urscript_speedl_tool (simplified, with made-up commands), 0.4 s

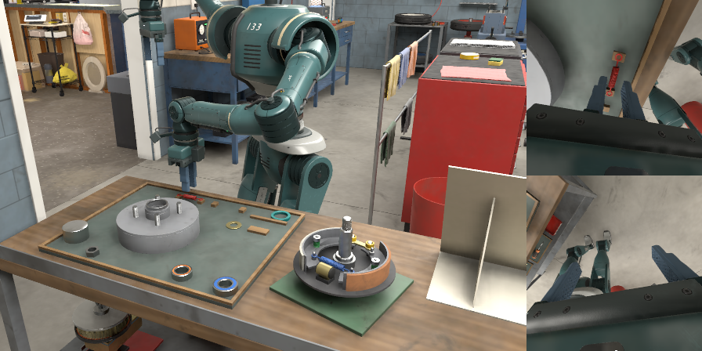R -358 256 1598, 0 100 0, -51 0 86, 110. L -203 528 1193, 0 100 0, 40 0 92, 24. Base. Camera 1444, 0 39 92, 100 0 0

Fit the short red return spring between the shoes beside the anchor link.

right: speedl(in_tool([0.000, 0.000, 0.000, 0.00, 0.00, 0.00]), a=5)
right: rq_move(0)
left: speedl(in_tool([-0.002, -0.001, 0.067, 0.00, 0.00, 0.02]), a=5)
left: rq_move(200)
set_base([0.000, 0.000, 0.000])
